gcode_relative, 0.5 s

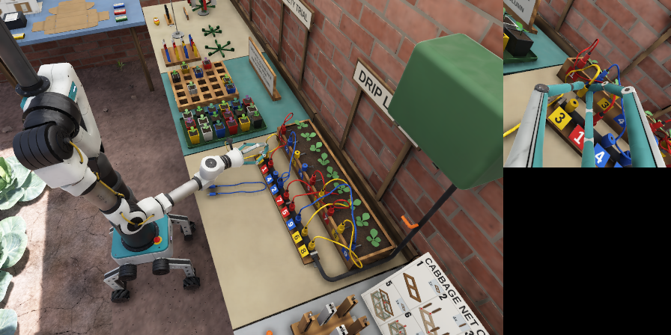R 687 84 110, 89 42 -18, 44 -88 14, 8, tips 0 -13 199, 5 7 197, -4 8 197. Base. Camera 468 -835 1156, 10 61 -79, 98 -18 -1

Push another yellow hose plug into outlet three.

G91 G1 X5.6 Y-13.7 Z0.3 A0.0 B0.0 C0.0 S5.8
M100 (base) -6.9 14.5 0.0
